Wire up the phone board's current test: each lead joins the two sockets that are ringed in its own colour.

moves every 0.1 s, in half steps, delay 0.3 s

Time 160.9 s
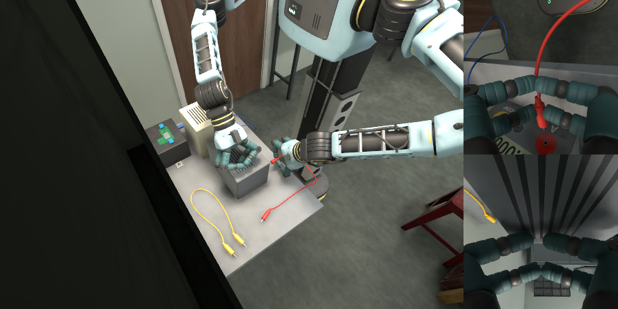C554 R506637339534577446584501554007t518486606i519510604m481508604r481492604e485574442 L537659364472584547531554422000t519501607i519491609m481489609r481510608e610567318

Rt501496505i500507505
Rt500495505i500508505
Rt500495506i500508505
Rt500494506i500509505
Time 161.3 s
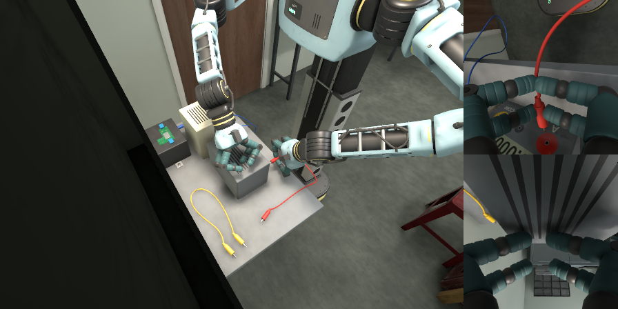C554 R507637339534577446584501555012t519484607i519513606m481517609r481483609e485574442 L537659364472584547531554421000t519501607i519491609m481489609r481510608e610567318

Rt500494507i500510506
L496500500
Rt499494506i500508505 L489500497498498501500
Rt500494506 L480500493
Rt500493507i500509506 L474500489499498503500
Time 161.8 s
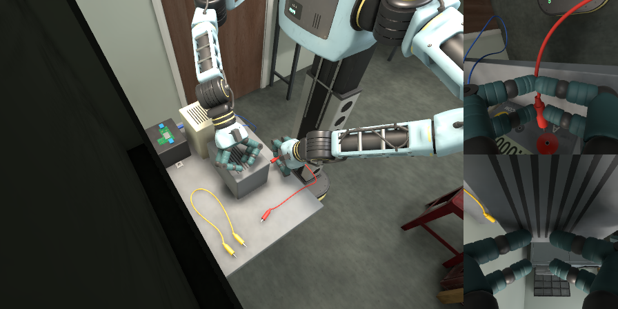C554 R507637339533577446584502554016t520484608i519516608m481517609r481483609e485574442 L537659364472584547530554421000t519501607i519491609m481489609r481510608e610567318

L472500486
L475500486
Rt500492507i500509506 L479500486
L481498490
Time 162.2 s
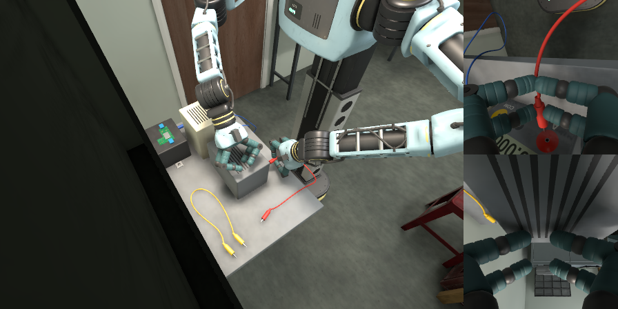C554 R507637339534577446584501554016t518484608i519516608m481517609r481483609e485574442 L535659363471584546531553421000t519501607i519491609m481489609r481510608e608568317

Ri500510506 L484500491498500501500
Rt500491507 L487500493
Ri500510507
L491500496
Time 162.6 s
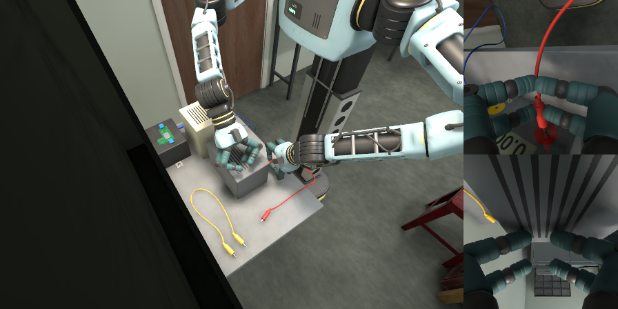C554 R507637339533577446584501554016t518484608i519516608m481517609r481483609e485573442 L531659361471584546531554422000t519501607i519491609m481489609r481510608e606568317

Rt500491507
Rt500491507i500511507
L495500498500500500500
Rt500491507i500512507
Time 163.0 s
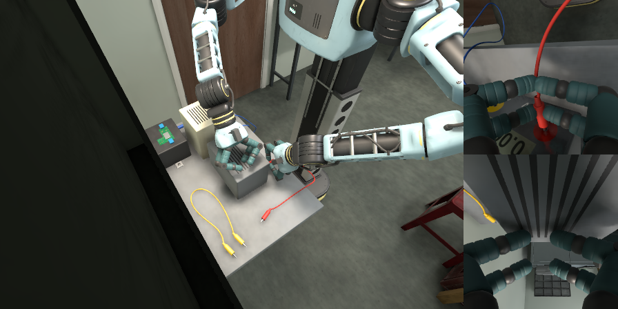C554 R507637339533577446584501554016t519483609i519516608m481517609r481483609e485574442 L531659361470584545531553421000t519501607i519491609m481489609r481510608e606568317

hold
L493500499
R502526504t500490507 L491500496
R503526505i500513507 L487500493
L484500491
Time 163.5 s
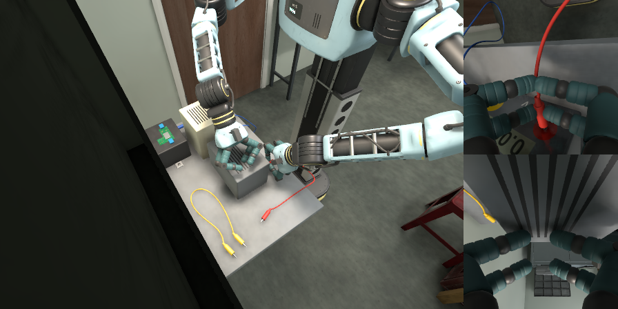C554 R507637339533577446584501554017t519483609i519516609m481517609r481483609e485573442 L530659360470584545531554421000t519501607i519491609m481489609r481510608e606568317

R505526504 L478500489
R505526504t500491506i500513507 L475500486
L472500486
R504528503i500513506 L471500484
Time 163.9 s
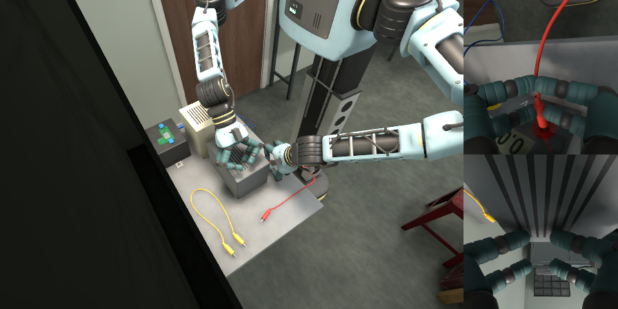C554 R507637340533577446584502554018t519482610i519516609m481517609r481483609e485573442 L530659360470584545531554421000t519501607i519491609m481489609r481510608e605568317

Rt500494505
Rt500496505i500513506
R500528500
Rt500498504
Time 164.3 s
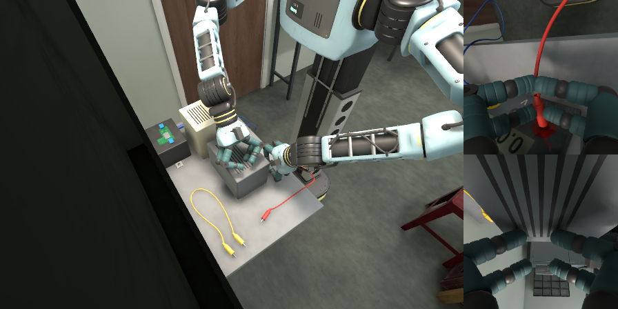C554 R508636340533577446584502554022t519479610i519517609m481517609r481483609e485573443 L529659360470584545531554421000t519501607i519491609m481489609r481510608e604569316

Rt500498504 L475500486
Rt500499504
hold
Rt500500503
L478500489
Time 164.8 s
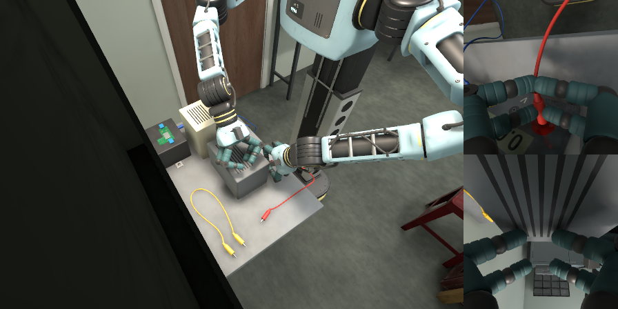C554 R508636340533577446584502554022t519479610i519518610m481517609r481483609e485573443 L529659359470584545531554421000t519501606i519491609m481490609r481509608e604569316

Rt500500502i500511505 L483500489
Rt500501502i500510505 L483498489
L482498487
Rt500501502 L480500488
Rt500501502i500508506 L478500489
Rt500502502 L475500486
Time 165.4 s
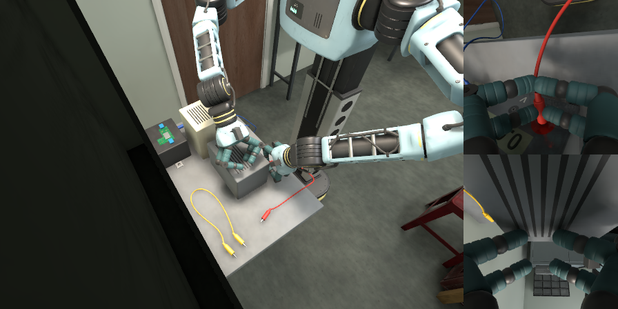C554 R507636340533577446584502554022t519481610i519519609m481517609r481483609e485573443 L529658359469584545531554421000t519501606i519491609m481490608r481509608e604569316

Ri500507506 L475500486
Rt500502501 L475502486
Rt500503501i500507505
Ri500506505
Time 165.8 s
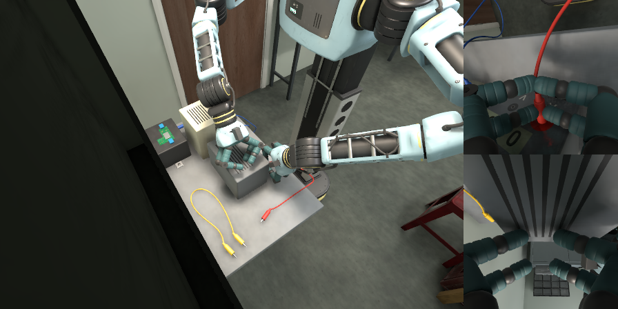C554 R507636340533577446584502554022t519481610i519519609m481517609r481483609e485573443 L528658358470584545531554421000t519501606i519490609m481490609r481509609e604569316

Rt500504500
hold
Rt500505499i500506505
Ri500505505
Rt500506499
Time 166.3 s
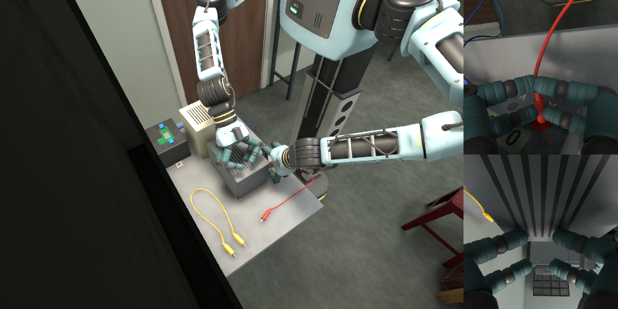C554 R507636340533577446584502554022t518481610i519519610m481517609r481483609e485574443 L528658358470584545531554421000t519500606i519490609m481490609r481509609e604569316

Ri500505505
Rt500506499i500505505
R500524500t500507498i500504505 L482502492t500513502i500492500m500493500r500507500
R497514499 L490500498t500521503i500490500m500490501r500510501
R494504497i500505505 L497502504t500524503i500489501m500489501r500511501
R492490498 L503502505t500520503i500494501m500493501r500510502
R489472506500500500500t500498500 Lt500503500i500499500m500499500r500509501
R487452518502500504500t500496501i500502504 Lt500494500i500502500r500506501
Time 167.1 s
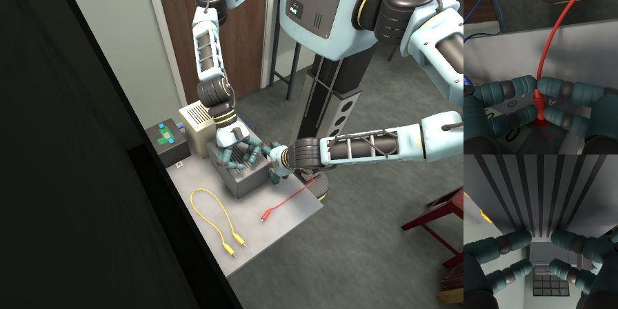C554 R508637340534577447584500555016t518485609i519517609m481517609r481483609e485574443 L527658357469584545531553421006t519508606i519486608m481487608r481512608e604569316

R474440545512500510500t500496501i500498500 L508496502m500502500r500504501
R456444583525498516500i500496496 L517486502r500502501
R437452611536498524500i500496495 L531470495499496498500t500498500r500500501
R426458628542498527500t500499500 L549448481496484497500r500497500
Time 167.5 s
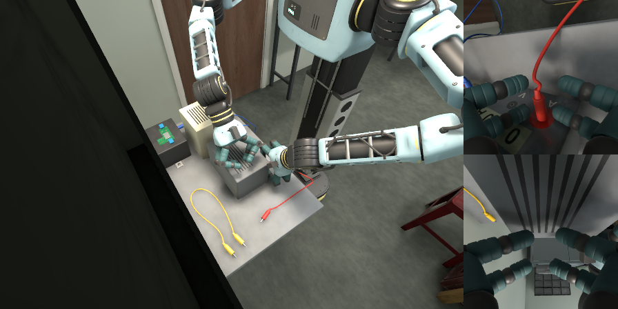C554 R506634340534578447584499554021t518485609i519522614m481517609r481483609e483571444 L527658358470584545531554421025t519522609i519481609m481481609r481521609e604569316

R421460636546498530500i500498498e473414551 L554440462492468493500r500495500
R421458636547498529500e483414548 L547444443490450490500
R421458636547496529500 L529456432487436484500
R420458634547496529500 L507468424488428482500
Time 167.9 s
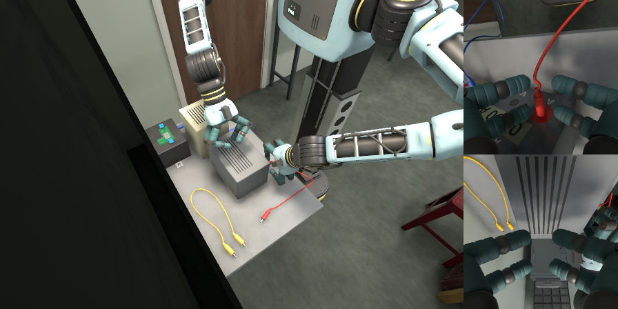C554 R498626354526588459584501555019t518483609i519518610m481517609r481483609e477559451 L531655356469584544533553422019t519517609i519483609m481482609r481522610e610567318

R426462624545498528500 L483480421487424480500
R437468606538498525500 L463488418489424479500
R455476576530500518500 L447494417490422478500
R473486546 L439498419494422476500
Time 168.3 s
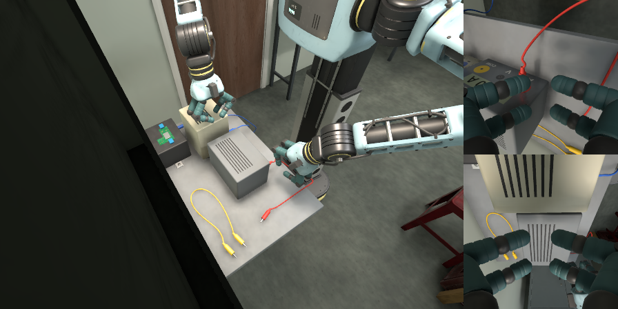C554 R485620375512598481583501556018t518483609i519517609m481517609r481483609e474546459 L536647346464589529558545432019t519517609i519483609m481483609r481518609e623563323

L433504422496420475500
L430510424498420476500e394506468
L426518429501420477500
L421524433504422478500
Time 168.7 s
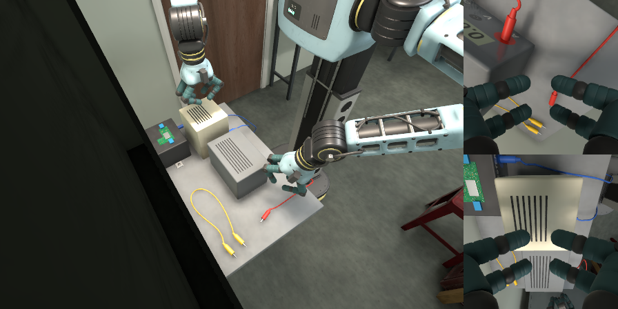C554 R477616388501600497583501556018t518483609i519517609m481517609r481483609e474540463 L531646335467594513583535456019t519517609i519483609m481483609r481518609e617563320

L417530438506422477500
L414534442508422477500
R502498504 L415536443512420480500
L415538443513420482500
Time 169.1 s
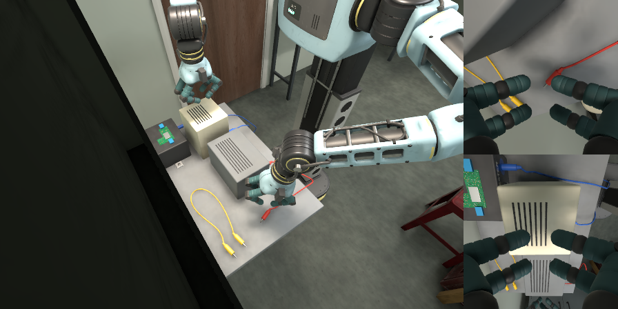C554 R476616389500600500583500556018t518483609i519517609m481517609r481483609e474540463 L519649321479598500598521500019t519517609i519483609m481483609r481518609e601565315

L423534446512426484500
L435530455512438489500
R502500504 L453520468510456493500
L474512485505474497500
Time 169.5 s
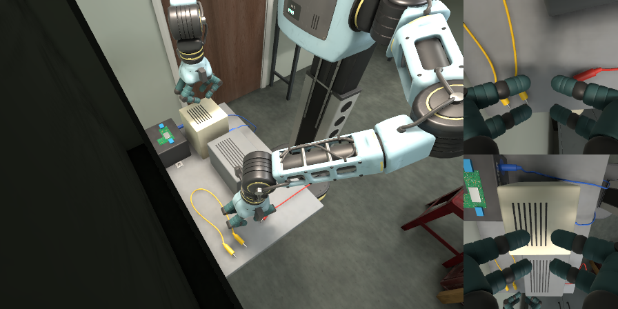C554 R476616389500600500583500556018t518483609i519517609m481517609r481483609e474540463 L506654311492600500591508541019t519517609i519483609m481483609r481518609e581568316

hold
L498502501
hold
hold
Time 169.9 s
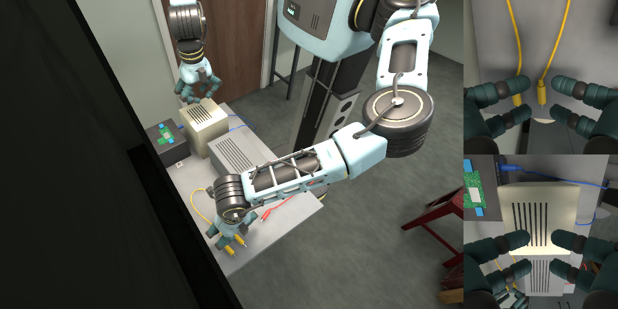C554 R476616389500600500583500556018t518483609i519517609m481517609r481483609e474539463 L497658304497600504576499565019t519517609i519483609m481483609r481518609e567573320

hold
hold
hold
R500500504 L504498503
hold
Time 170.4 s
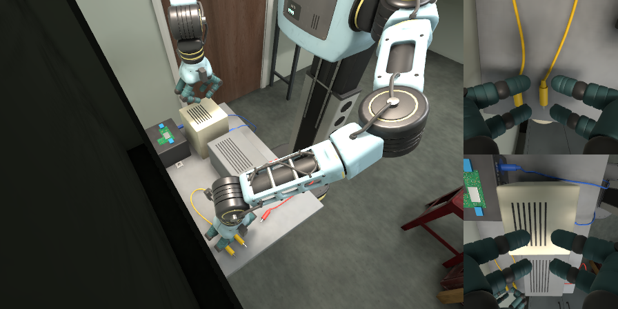C554 R476616389500600500583500556018t518483609i519517609m481517609r481483609e474540463 L497659304497600504575500566019t519517609i519483609m481483609r481518609e567573320

hold
R500500504 L502498504
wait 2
Rt500497503i500503503m500503503r500497503
R502498504t500481514i500520515m500521515r500480515
Rt500459518i500550517m500550517r500450517
Rt500440507i500564506m500564506r500437506
Rt500443489i500556492m500556492r500444492
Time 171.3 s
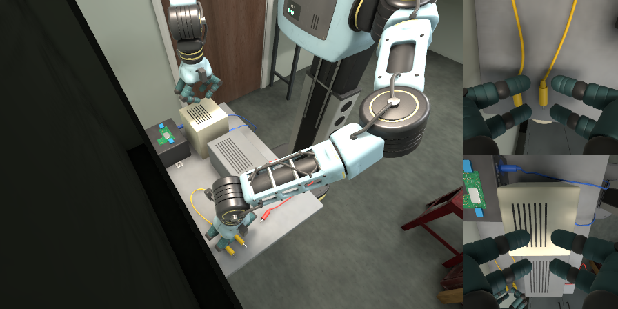C554 R476616390500600500583500556019t518482610i519518609m481517610r481482610e474540464 L497659304497600504575500566019t519517609i519483609m481483609r481518609e567573320

Rt500464485i500535486m500535486r500465486
Rt500484489i500518488m500518488r500482488
Ri500508494
hold
